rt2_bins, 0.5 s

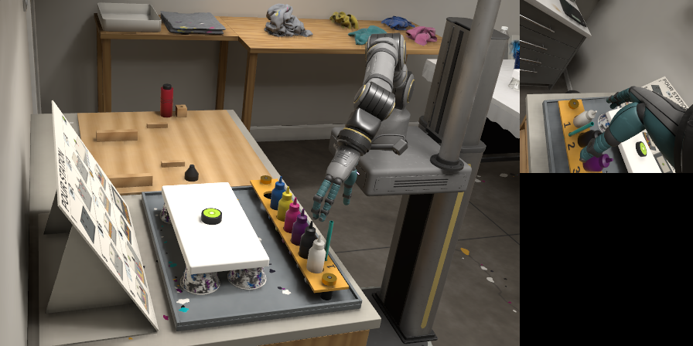R 427 531 163, 5 4 -100, 79 61 6, 81, tips 12 -10 103, 18 89 104, 3 87 106. Base. Camera 884 1469 741, -27 -85 -45, -96 26 10

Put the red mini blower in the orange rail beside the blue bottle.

0 149 68 128 127 130 104 55 128 137 129 128 117 129 128 117 128 128 128 128
